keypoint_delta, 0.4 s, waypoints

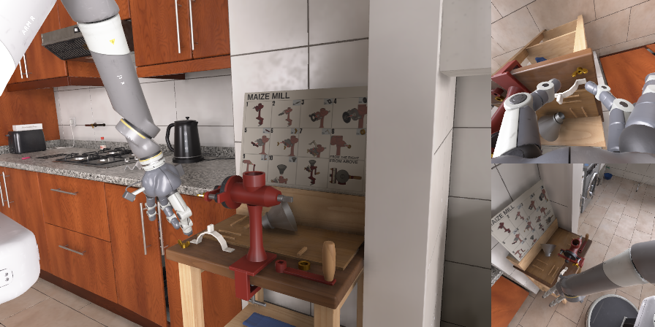R -187 317 883, 27 95 15, -58 4 81, 45, tips 0 -35 176, 30 124 157, 0 33 178, -30 125 157. Base. Camera 389, -1 18 98, 100 4 0

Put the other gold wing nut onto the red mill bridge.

R517515494483508545437498506t500500500i500500500m500501500r500501500 B500500500
